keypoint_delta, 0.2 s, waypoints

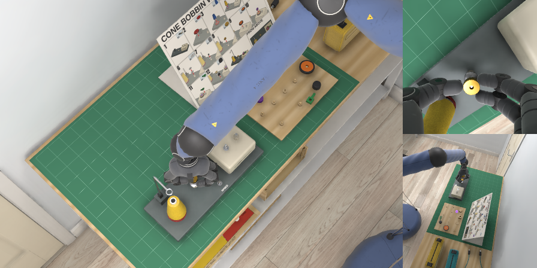R -110 1455 534, 0 100 1, 100 0 9, 20, tips 0 -23 159, 15 20 160, -15 20 160. Base. Camera 2366, -5 90 43, 100 6 0

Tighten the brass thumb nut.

R500500501518500479483500519t500505499i500500500m500495500 B500500500
